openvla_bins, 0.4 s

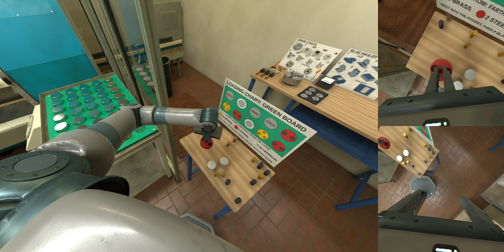R 443 161 228, 0 64 77, 91 33 -27, 128. L 104 81 756, 9 42 90, 95 24 -21, 13. Base. Head 25 50. Camera 763, 0 -64 -77

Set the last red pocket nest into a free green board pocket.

128 128 128 128 128 128 255 52 135 122 129 102 98 0 128 128 128 128 128
